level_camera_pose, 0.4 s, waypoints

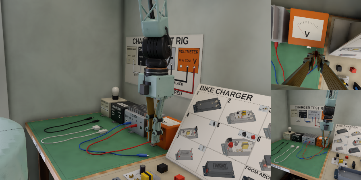R 78 339 876, 0 100 0, 54 0 -84, 10. Camera 398, 0 18 98, 100 -2 0
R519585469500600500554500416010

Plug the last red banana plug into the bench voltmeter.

R522585471500600500554500416000
